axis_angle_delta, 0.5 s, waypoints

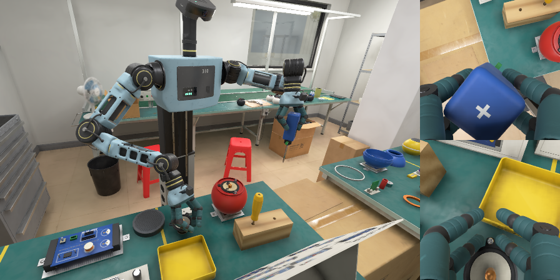R 487 -247 70, 63 8 -77, 12 -99 0, 13, tips 19 -14 131, 19 15 131, -19 15 131, -19 -15 131. L 489 199 332, 26 -12 -96, -50 -86 -3, 30, tips 19 21 129, 19 -24 130, -19 -15 129, -19 12 127. Base. Camera 897 -499 614, -72 54 -43, 58 81 4

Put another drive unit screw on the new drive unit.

right position: 1.4 8.6 8.8; rotation: -0.01 0.93 -0.36 30.1; gripper: 1.3; thumb: 0.0 -0.1 0.0; index: 0.0 0.0 0.0; middle: 0.0 0.0 0.0; ring: 0.0 0.0 0.0
left position: 0.0 0.0 0.1; rotation: -0.53 -0.84 0.07 0.1; gripper: 1.5; thumb: -0.2 -2.2 -0.9; index: 0.0 3.7 -1.9; middle: 0.0 2.7 -1.5; ring: 0.0 -2.3 -1.4
base: 0.0 0.0 0.0
